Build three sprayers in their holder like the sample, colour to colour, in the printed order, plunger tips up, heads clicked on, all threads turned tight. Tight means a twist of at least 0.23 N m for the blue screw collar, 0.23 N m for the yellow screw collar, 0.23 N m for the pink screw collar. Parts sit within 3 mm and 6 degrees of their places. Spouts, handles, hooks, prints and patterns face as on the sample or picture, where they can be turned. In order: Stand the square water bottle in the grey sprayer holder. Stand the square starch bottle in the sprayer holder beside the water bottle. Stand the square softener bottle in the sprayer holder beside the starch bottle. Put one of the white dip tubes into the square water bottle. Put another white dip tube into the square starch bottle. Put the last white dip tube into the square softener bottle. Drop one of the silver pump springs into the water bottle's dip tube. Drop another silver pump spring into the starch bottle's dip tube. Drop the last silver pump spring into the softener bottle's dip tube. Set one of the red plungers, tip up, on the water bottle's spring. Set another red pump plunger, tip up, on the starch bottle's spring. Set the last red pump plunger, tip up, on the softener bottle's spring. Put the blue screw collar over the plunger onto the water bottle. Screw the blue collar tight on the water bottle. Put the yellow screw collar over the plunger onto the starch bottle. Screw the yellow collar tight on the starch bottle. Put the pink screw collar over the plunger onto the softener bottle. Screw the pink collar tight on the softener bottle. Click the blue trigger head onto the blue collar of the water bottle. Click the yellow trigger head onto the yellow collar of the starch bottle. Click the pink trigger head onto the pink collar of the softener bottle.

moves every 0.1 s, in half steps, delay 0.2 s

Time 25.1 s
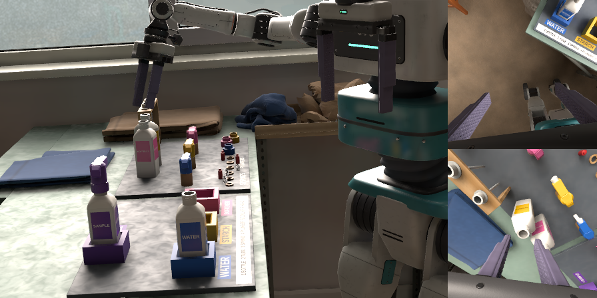C516 R435602739475594477566499425047e525558761 L549568557500600500444500583128e615510523

R500518500
R500534500
R500538500
R501530498
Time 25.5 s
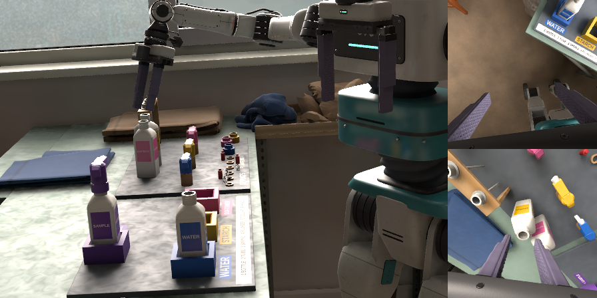C516 R435605739475594477566500425047e525558761 L549568557500600500444500583128e615510523

R500518500
R500506500
hold
hold
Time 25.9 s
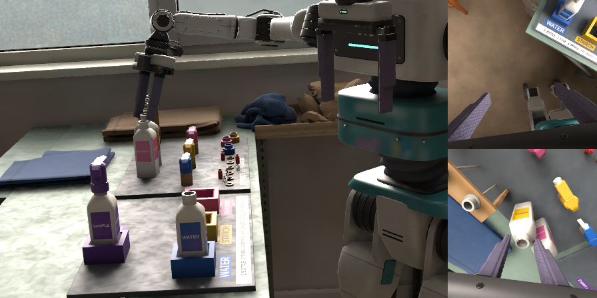C516 R435611739475594477566500425047e526558761 L549568557500600500444500583128e615510523

R500500500500500500474
hold
hold
hold
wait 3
